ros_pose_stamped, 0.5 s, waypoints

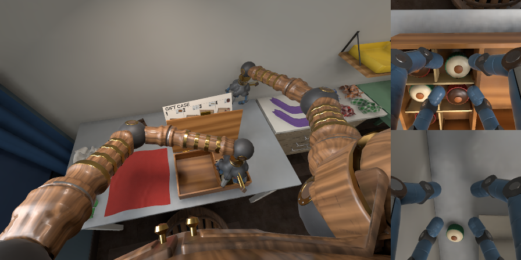R 844 -451 110, 17 0 -99, -69 71 -12, 65, tips 0 -42 179, 42 0 179, 0 42 179, -42 0 179. L 319 -233 117, -3 2 -100, -70 72 4, 57, tips 0 38 179, 39 0 179, 0 -39 179, -39 1 179. Base. Camera 108 -18 910, 55 -11 -83, -19 -98 0
right_pose: {position: {x: 0.8440, y: -0.4508, z: 0.1099}, orientation: {x: -0.378, y: 0.922, z: -0.031, w: 0.080}}
right_gripper: {position: 0.0650}
right_thumb: {thumb_x: 0.0000, thumb_y: -0.0424, thumb_z: 0.1789}
right_index: {index_x: 0.0423, index_y: -0.0001, index_z: 0.1786}
right_middle: {middle_x: -0.0001, middle_y: 0.0422, middle_z: 0.1788}
right_ring: {ring_x: -0.0422, ring_y: -0.0001, ring_z: 0.1789}
left_pose: {position: {x: 0.3189, y: -0.2325, z: 0.1166}, orientation: {x: 0.376, y: -0.927, z: -0.014, w: 0.012}}
left_gripper: {position: 0.0573}
left_thumb: {thumb_x: 0.0000, thumb_y: 0.0381, thumb_z: 0.1789}
left_index: {index_x: 0.0387, index_y: 0.0001, index_z: 0.1794}
left_middle: {middle_x: -0.0004, middle_y: -0.0387, middle_z: 0.1791}
left_ring: {ring_x: -0.0390, ring_y: 0.0005, ring_z: 0.1792}
base: {forward: 0.0000, left: 0.0000, turn_left: 0.000}

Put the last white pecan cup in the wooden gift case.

right_pose: {position: {x: 0.8453, y: -0.4488, z: 0.1072}, orientation: {x: -0.378, y: 0.922, z: -0.032, w: 0.080}}
right_gripper: {position: 0.0649}
right_thumb: {thumb_x: 0.0000, thumb_y: -0.0419, thumb_z: 0.1788}
right_index: {index_x: 0.0419, index_y: -0.0001, index_z: 0.1786}
right_middle: {middle_x: -0.0001, middle_y: 0.0418, middle_z: 0.1787}
right_ring: {ring_x: -0.0418, ring_y: -0.0001, ring_z: 0.1789}
left_pose: {position: {x: 0.3203, y: -0.2265, z: 0.1242}, orientation: {x: 0.376, y: -0.927, z: -0.014, w: 0.012}}
left_gripper: {position: 0.0566}
left_thumb: {thumb_x: 0.0000, thumb_y: 0.0383, thumb_z: 0.1788}
left_index: {index_x: 0.0385, index_y: 0.0002, index_z: 0.1795}
left_middle: {middle_x: -0.0003, middle_y: -0.0383, middle_z: 0.1789}
left_ring: {ring_x: -0.0391, ring_y: 0.0003, ring_z: 0.1789}
base: {forward: 0.0000, left: -0.0001, turn_left: 0.000}
